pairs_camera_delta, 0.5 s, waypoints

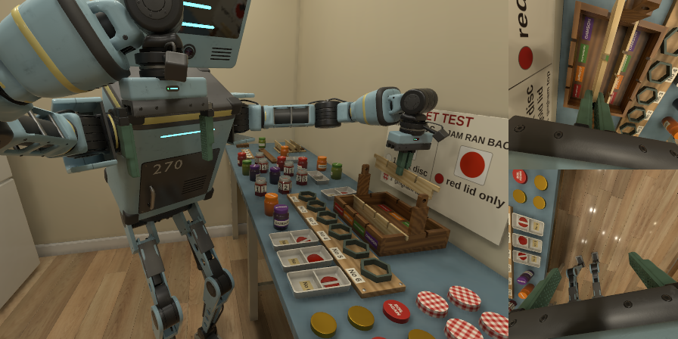R -126 -15 414, 1 95 32, -76 22 -62, 110. L 451 5 812, -2 93 37, -98 5 -17, 5. Base. Camera 460, -1 -95 -32

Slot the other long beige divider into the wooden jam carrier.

R: position x=+0 y=+1 z=+0 rotation rx=+0.1 ry=+0.0 rz=+0.1 | L: position x=+6 y=+60 z=+20 rotation rx=+0.3 ry=+0.2 rz=-0.5 grip=-5 | base forward=+0 left=+0 turn_left=+0.0
